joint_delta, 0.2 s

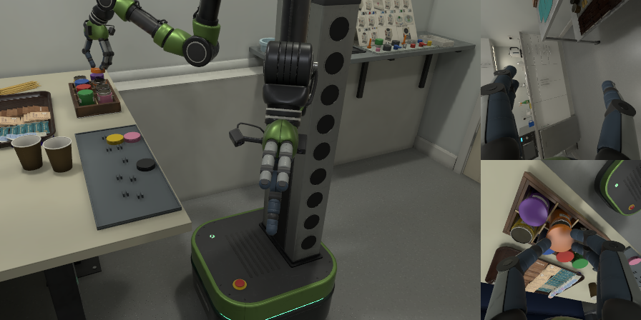R joints 38 5 116 2 -82 -167, 451 -479 876, 9 14 -99, -68 73 4, 30, tips 0 -24 144, 12 23 147, -12 23 147. L joints 58 -9 134 0 -102 0, 323 599 952, 48 75 -45, -25 -38 -89, 126, tips 0 75 145, 12 -74 147, -12 -74 147. Torso joints 588. Base. Camera 573 1020 1306, -36 -79 -50, -91 41 3

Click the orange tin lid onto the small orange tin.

R499498500499503500485t500522491i500481493m500480493 B500500500
